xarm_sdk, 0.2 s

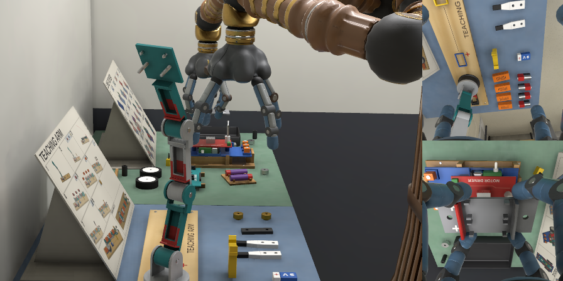R 563 -336 170, 1 0 -100, 75 -67 0, 80, tips 0 -50 178, 49 -2 178, -2 49 177, -50 2 178. L 479 332 287, 0 0 -100, -78 -63 0, 195, tips 0 110 179, 110 0 179, 0 -110 179, -110 0 179. Base. Camera 507 1751 652, 2 -96 -27, -100 -2 2
right.set_servo_cartesian([563.3, -336.4, 170.4, 179.8, -0.5, 48.3])
right.set_gripper_position(346)
right.move_thumb(0.0, -50.2, 177.8)
right.move_index(48.8, -1.7, 177.8)
right.move_middle(-2.5, 48.9, 177.5)
right.move_ring(-50.1, 1.6, 177.9)
left.set_servo_cartesian([479.5, 332.3, 287.1, 179.9, -0.2, -51.2])
left.set_gripper_position(850)
left.move_thumb(0.0, 109.8, 178.8)
left.move_index(109.8, 0.0, 178.8)
left.move_middle(0.0, -109.8, 178.8)
left.move_ring(-109.8, 0.0, 178.8)
base.move(0.0, 0.0, 0.0)

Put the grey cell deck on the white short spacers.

right.set_servo_cartesian([554.6, -352.4, 162.1, 179.8, -0.2, 48.1])
right.set_gripper_position(278)
right.move_thumb(0.0, -43.4, 175.6)
right.move_index(38.7, 7.7, 174.8)
right.move_middle(6.7, 38.8, 174.5)
right.move_ring(-38.8, -8.0, 174.7)
left.set_servo_cartesian([479.6, 332.4, 287.1, 179.9, -0.2, -51.2])
base.move(0.1, -0.1, 0.0)
